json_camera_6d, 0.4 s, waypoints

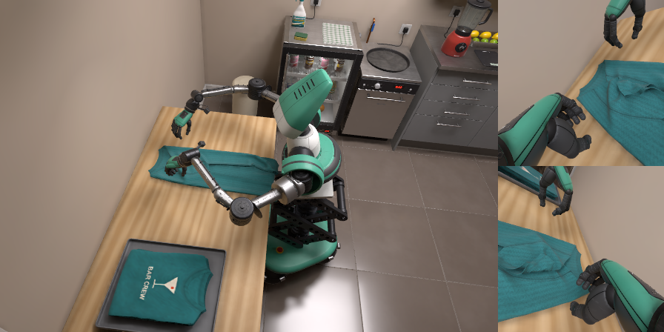R -351 -167 1797, -11 70 70, -68 46 -57, 31, tips 15 24 124, 21 70 125, 4 70 125, -12 70 121, -28 72 109. L -336 31 1609, -4 66 75, 85 41 -32, 28, tips 15 -25 124, 21 -69 125, 4 -68 125, -13 -69 122, -27 -71 109. Base. Camera 1364, 5 -66 -75
{"right": {"position": [-0.351, -0.167, 1.797], "rotation": [0.722, 0.544, -0.427, -0.683, 0.461, -0.567], "gripper": 0.031, "thumb": [0.015, 0.024, 0.124], "index": [0.021, 0.070, 0.125], "middle": [0.004, 0.070, 0.125], "ring": [-0.012, 0.070, 0.121], "little": [-0.028, 0.072, 0.109]}, "left": {"position": [-0.336, 0.031, 1.609], "rotation": [0.518, -0.629, 0.579, 0.854, 0.409, -0.320], "gripper": 0.028, "thumb": [0.015, -0.025, 0.124], "index": [0.021, -0.069, 0.125], "middle": [0.004, -0.068, 0.125], "ring": [-0.013, -0.069, 0.122], "little": [-0.027, -0.071, 0.109]}, "base": [0.000, 0.000, 0.000]}

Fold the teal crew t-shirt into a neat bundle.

{"right": {"position": [-0.355, -0.156, 1.787], "rotation": [0.738, 0.531, -0.416, -0.666, 0.474, -0.576], "gripper": 0.031, "thumb": [0.015, 0.024, 0.124], "index": [0.021, 0.070, 0.125], "middle": [0.004, 0.070, 0.125], "ring": [-0.012, 0.070, 0.121], "little": [-0.028, 0.072, 0.109]}, "left": {"position": [-0.336, 0.031, 1.609], "rotation": [0.518, -0.629, 0.579, 0.854, 0.409, -0.320], "gripper": 0.028, "thumb": [0.015, -0.025, 0.124], "index": [0.021, -0.069, 0.125], "middle": [0.004, -0.068, 0.125], "ring": [-0.013, -0.069, 0.122], "little": [-0.027, -0.071, 0.109]}, "base": [0.002, 0.001, -0.026]}
